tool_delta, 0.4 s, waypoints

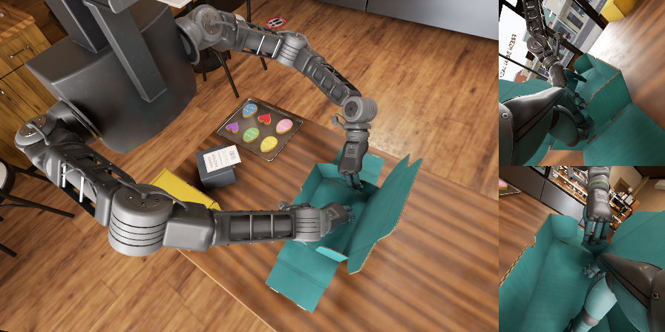R 118 824 333, 2 100 0, 81 -2 58, 96, tips 15 -12 123, 21 106 124, 4 106 124, -13 107 122. L 206 794 450, 24 92 -30, 53 13 84, 0, tips 14 -36 124, 21 -49 125, 4 -50 125, -12 -51 122. Base. Camera 839, -12 82 56, 99 14 0

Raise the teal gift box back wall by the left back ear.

R503494514507501501500t501499500i500501499m495498502r500499499 L504485512488497469500t509463480i498520490m501511495r501508497 B500499500
